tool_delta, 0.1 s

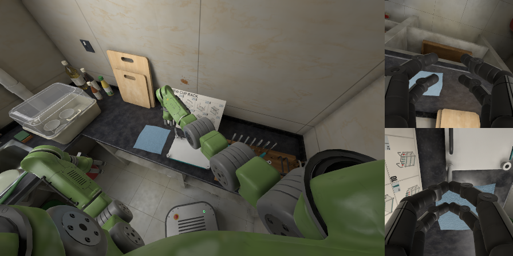R -135 685 520, 0 100 0, -29 0 -96, 0, tips 18 -6 147, 18 7 147, -18 6 146, -18 -6 146. L -486 653 219, 3 97 22, -99 0 11, 32, tips 18 24 146, 18 -24 147, -18 -24 147, -18 24 147. Base. Camera 859, 0 81 58, 100 0 0

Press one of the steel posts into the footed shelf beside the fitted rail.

R503502514499500500500t500511495i500484492m500489494r500511494 L499500500500500500499t500500500i500500500m500500500r500500500 B500500500
